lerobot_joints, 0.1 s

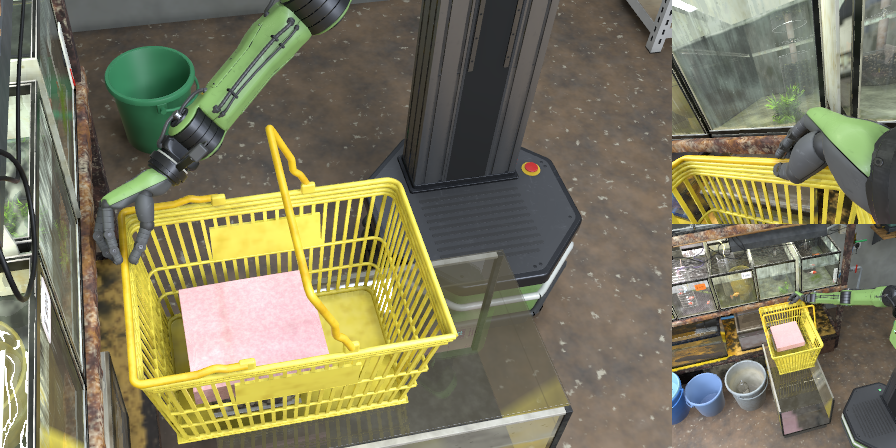R joints 20 51 21 0 108, 442 -784 754, 73 -17 -67, -8 -98 17, 9, tips 15 34 125, 21 56 126, 4 59 126, -13 56 122. Torso joints 639. Camera 1329 -681 1799, -64 16 -75, 21 98 3
{"j1.pos": 19.7, "j2.pos": 51.3, "j3.pos": 21.3, "j4.pos": -0.4, "j5.pos": 108.0, "grip.pos": 9, "thumb_x.pos": 15.0, "thumb_y.pos": 33.8, "thumb_z.pos": 124.6, "index_x.pos": 21.2, "index_y.pos": 55.9, "index_z.pos": 126.3, "middle_x.pos": 4.0, "middle_y.pos": 58.8, "middle_z.pos": 126.0, "ring_x.pos": -12.5, "ring_y.pos": 55.7, "ring_z.pos": 122.0, "t1.pos": 638.6}

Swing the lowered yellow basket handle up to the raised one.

{"j1.pos": 19.9, "j2.pos": 51.2, "j3.pos": 21.1, "j4.pos": -0.3, "j5.pos": 107.8, "grip.pos": 0, "thumb_x.pos": 14.9, "thumb_y.pos": 37.2, "thumb_z.pos": 124.5, "index_x.pos": 21.2, "index_y.pos": 53.3, "index_z.pos": 125.8, "middle_x.pos": 4.0, "middle_y.pos": 57.8, "middle_z.pos": 125.0, "ring_x.pos": -12.5, "ring_y.pos": 50.7, "ring_z.pos": 122.0, "t1.pos": 638.6}
